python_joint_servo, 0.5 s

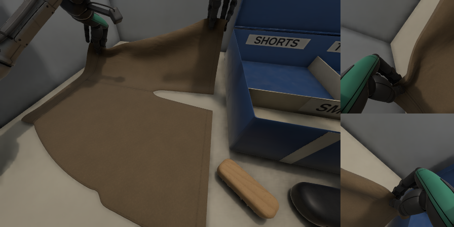R joints 155 23 -117 69 -83 69 -129, 741 -124 157, 0 0 -100, 99 -14 0, 0, tips 17 36 125, 21 52 126, 8 50 126, -12 47 122, -28 49 109. L joints 104 31 -49 74 35 -86 11, 779 263 67, 9 37 -93, -99 13 -4, 1, tips 15 -35 125, 22 -51 126, 4 -52 126, -13 -48 122, -28 -49 109. Torso joints 35. Base. Head 0 22. Camera 290 0 265, 65 0 -76, 0 -100 0
right.servo_j([2.702, 0.403, -2.033, 1.204, -1.444, 1.207, -2.249])
right.gripper.move(0.000)
right.move_thumb(0.017, 0.036, 0.125)
right.move_index(0.021, 0.052, 0.126)
right.move_middle(0.008, 0.050, 0.126)
right.move_ring(-0.012, 0.047, 0.122)
right.move_little(-0.028, 0.049, 0.109)
left.servo_j([1.807, 0.549, -0.863, 1.286, 0.606, -1.507, 0.188])
left.gripper.move(0.001)
left.move_thumb(0.015, -0.035, 0.125)
left.move_index(0.022, -0.051, 0.126)
left.move_middle(0.004, -0.052, 0.126)
left.move_ring(-0.013, -0.048, 0.122)
left.move_little(-0.028, -0.049, 0.109)
torso.move(0.035)
base.move(0.000, 0.000, 0.000)
head.move(0.001, 0.387)

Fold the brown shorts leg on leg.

right.servo_j([2.710, 0.476, -1.840, 1.340, -1.547, 1.394, -2.152])
right.move_thumb(0.020, 0.073, 0.106)
right.move_index(0.019, 0.032, 0.116)
right.move_middle(0.005, 0.039, 0.120)
left.servo_j([1.834, 0.571, -0.892, 1.341, 0.606, -1.547, 0.160])
left.gripper.move(0.000)
left.move_thumb(0.019, -0.073, 0.106)
left.move_index(0.018, -0.028, 0.115)
left.move_middle(0.005, -0.042, 0.121)
left.move_ring(-0.012, -0.048, 0.122)
